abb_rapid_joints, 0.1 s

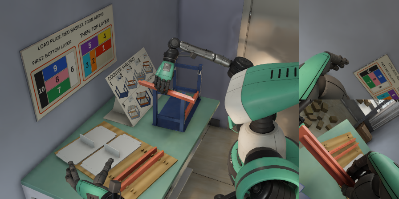R joints 90 96 -63 95 124 -94 -76, 388 -460 1065, 12 -9 -99, 20 98 -6, 8, tips 15 35 123, 20 60 125, 4 57 125, -12 55 121, -27 57 110. L joints 39 24 9 109 76 -64 65, 572 186 1191, 17 -98 5, -98 -16 6, 96, tips 15 12 123, 21 -106 124, 4 -106 125, -13 -107 122, -28 -104 102. Torso joints 230. Base. Camera 314 899 1886, 9 -84 -54, -99 -10 -2
T_ROB_R: MoveAbsJ [90.0,96.0,-63.1,94.8,123.9,-93.8,-75.7], vmax, fine, tool0;
T_ROB_R: g_MoveTo 8.1;
T_ROB_R: Set_thumb [15.2,35.1,123.4];
T_ROB_R: Set_index [20.3,59.6,124.8];
T_ROB_R: Set_middle [4.5,56.8,125.0];
T_ROB_R: Set_ring [-11.9,55.3,121.4];
T_ROB_R: Set_little [-27.2,56.5,109.6];
T_ROB_L: MoveAbsJ [38.9,23.9,9.3,108.7,76.1,-63.6,65.5], vmax, fine, tool0;
T_ROB_L: g_MoveTo 96.0;
T_ROB_L: Set_thumb [15.1,12.0,123.1];
T_ROB_L: Set_index [21.1,-105.6,124.2];
T_ROB_L: Set_middle [4.0,-106.2,125.3];
T_ROB_L: Set_ring [-12.6,-106.9,121.5];
T_ROB_L: Set_little [-28.1,-104.4,102.2];
Set_torso [229.5];
Set_base [0.0,0.0,0.0];

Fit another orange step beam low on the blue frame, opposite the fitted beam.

T_ROB_R: MoveAbsJ [97.3,98.4,-66.6,90.0,122.6,-95.2,-72.2], vmax, fine, tool0;
T_ROB_R: g_MoveTo 0.0;
T_ROB_R: Set_thumb [13.9,43.4,120.8];
T_ROB_R: Set_index [20.1,54.1,123.0];
T_ROB_R: Set_middle [4.6,53.4,123.5];
T_ROB_R: Set_ring [-11.6,52.7,120.5];
T_ROB_R: Set_little [-27.9,57.3,109.7];
T_ROB_L: MoveAbsJ [38.8,23.9,9.3,108.8,76.1,-63.5,65.4], vmax, fine, tool0;
Set_base [0.1,0.1,0.0];
